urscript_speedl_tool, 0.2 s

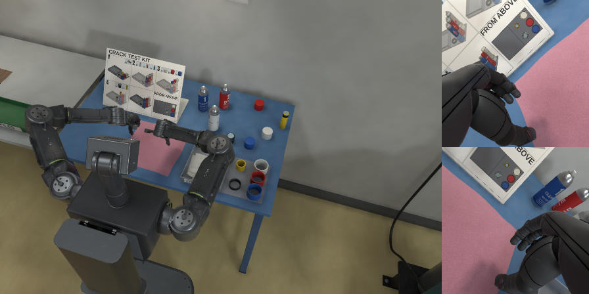R -159 1264 1062, 0 100 0, 29 0 96, 44, tips 13 11 104, 18 68 105, 3 67 105, -11 68 102, -23 69 92. L -336 1263 1116, 0 100 0, -29 0 -96, 44, tips 13 -11 105, 18 -68 106, 3 -68 106, -10 -68 102, -23 -70 92. Base. Camera 1356, 5 78 63, 100 -6 0

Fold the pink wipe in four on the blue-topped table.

speedl(in_tool([0.001, 0.001, 0.039, 0.00, 0.00, 0.00]), a=5) # right
rq_move(116) # right
set_thumb([0.000, 0.000, 0.000]) # right
set_index([0.000, 0.000, 0.000]) # right
set_middle([0.000, 0.000, 0.000]) # right
set_ring([0.000, 0.000, 0.000]) # right
set_little([0.000, 0.000, 0.000]) # right
speedl(in_tool([0.001, 0.002, 0.040, 0.00, 0.00, 0.00]), a=5) # left
rq_move(117) # left
set_thumb([0.000, 0.000, 0.000]) # left
set_index([0.000, 0.000, 0.000]) # left
set_middle([0.000, 0.000, 0.000]) # left
set_ring([0.000, 0.000, 0.000]) # left
set_little([0.000, 0.000, 0.000]) # left
set_base([0.000, 0.000, 0.00])
